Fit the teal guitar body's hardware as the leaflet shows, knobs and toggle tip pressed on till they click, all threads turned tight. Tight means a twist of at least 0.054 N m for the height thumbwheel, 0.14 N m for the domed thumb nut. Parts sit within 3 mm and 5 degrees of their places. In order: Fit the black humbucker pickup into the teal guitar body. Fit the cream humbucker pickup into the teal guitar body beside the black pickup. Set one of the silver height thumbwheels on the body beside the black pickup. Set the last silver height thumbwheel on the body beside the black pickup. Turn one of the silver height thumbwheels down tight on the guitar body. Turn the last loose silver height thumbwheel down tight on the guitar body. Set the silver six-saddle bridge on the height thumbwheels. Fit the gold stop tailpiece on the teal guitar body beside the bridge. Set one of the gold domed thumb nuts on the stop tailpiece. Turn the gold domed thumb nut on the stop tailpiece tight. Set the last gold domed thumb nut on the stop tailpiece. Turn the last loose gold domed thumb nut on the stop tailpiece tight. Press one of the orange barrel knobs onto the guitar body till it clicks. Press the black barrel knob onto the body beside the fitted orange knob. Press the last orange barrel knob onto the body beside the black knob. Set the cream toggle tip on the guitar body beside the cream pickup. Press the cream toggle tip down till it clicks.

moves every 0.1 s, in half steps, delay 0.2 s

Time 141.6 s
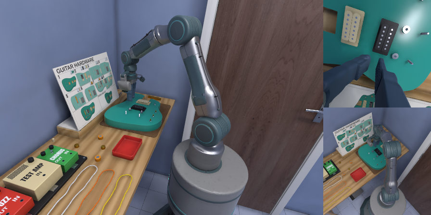C528 R461624489500600500475500403017e523513432

R503498541511546516500
R504496554514560521500
R506496566512574527500
R505498574510580532500
R502498578505584532500
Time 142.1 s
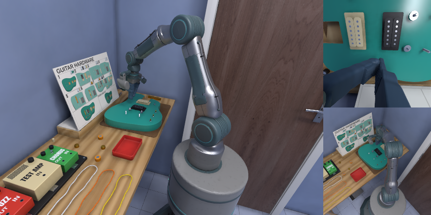C528 R461624498491599509443502418000e525513433

R498498579500584533500
R493500582496582536500
R488502583490582535500
R479504583486582535500
R468506583482582534500
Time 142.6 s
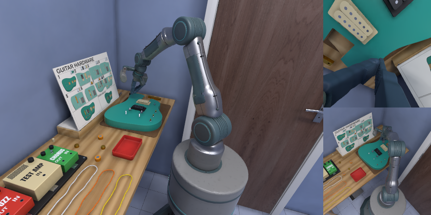C528 R460625518474594522405480477000e528514438

R457510582481582533500
R446514579480582532500
R434516578477580531500
R429518576477578530500
R427518567480572527500
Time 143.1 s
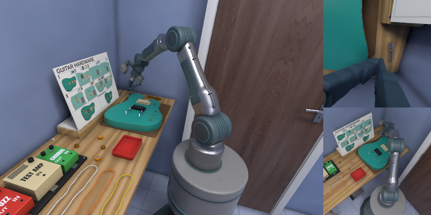C528 R450628540467590528424457548000e522524451

R433516555482564525500
R446510541486548520500
R463506528491534513500
R479508514498518508500
R492510503500506504500
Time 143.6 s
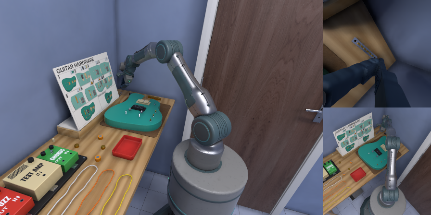C528 R434633556465588532473458587000e511542463

hold
hold
R502498496
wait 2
R494510495
R487524494
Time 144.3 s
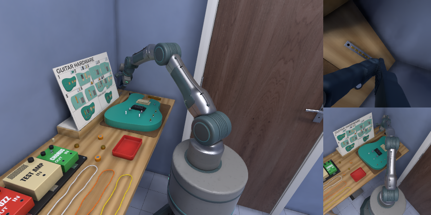C528 R432635556464588532476458587000e510543464

R483536494
R485536495
R492530494
R500520496
hold
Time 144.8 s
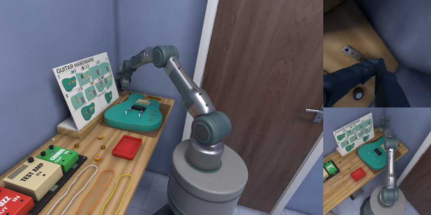C528 R429642556464588532476458587000e507547465

hold
R502506496
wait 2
R503506497498502499500
R503506497498504499500
R507506499500506500500
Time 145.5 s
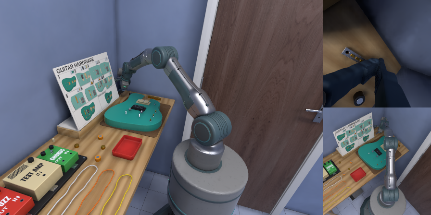C528 R429643556464587533476457587000e507548466

R509506500500508500500
R512504498498510499500
R512504498498510499500
R513504501498512499500
R515504501500512500500
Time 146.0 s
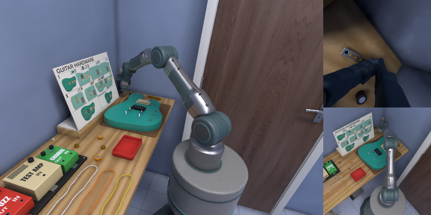C528 R430643556466587535482457588000e507547465

R515504501501514498500
R515504499499514497500
R515504500498514499500
R516504500498514499500
R516504500500514500500
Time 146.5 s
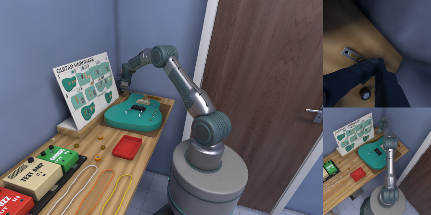C528 R432643557470587539491457590000e507546464

R515504499500514500500
R513504498498514500500
R513504498498512498500
R512504498500512498500
R512504498500512498500
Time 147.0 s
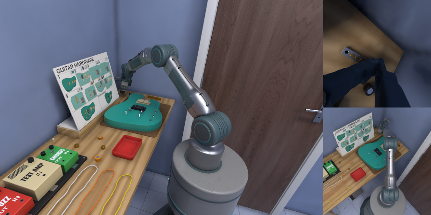C528 R435643557474587542502457590000e507545463

R512504497498512500500
R512504497498510500500
R514504497498510500500
R514504497500510498500
R512504496500510498500
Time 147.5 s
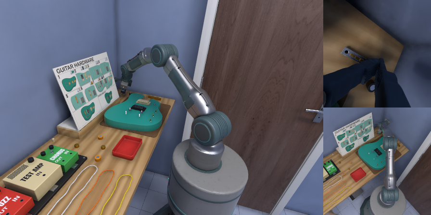C528 R437643557478587544510457590000e506545463

R512504494500510500500
R512504494498510500500
R514504494498510500500
R512504496498508498500
R512504495500508498500
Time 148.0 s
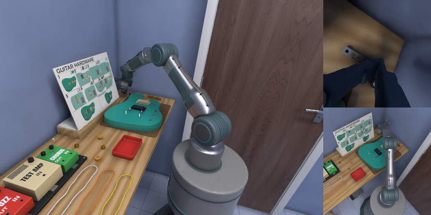C528 R439643557482587546517457589000e506544462

R510504495500508500500
R510504495500506500500
hold
R506504497498502498500
hold
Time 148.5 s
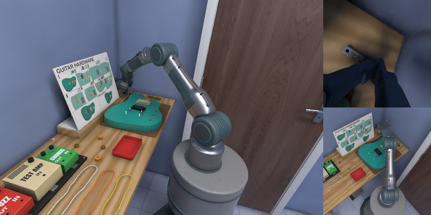C528 R440643556484587547522457587000e506543461

hold
R504484498500500500522
R504466496500498498500
R504454496500490496500
R502460496497478490500
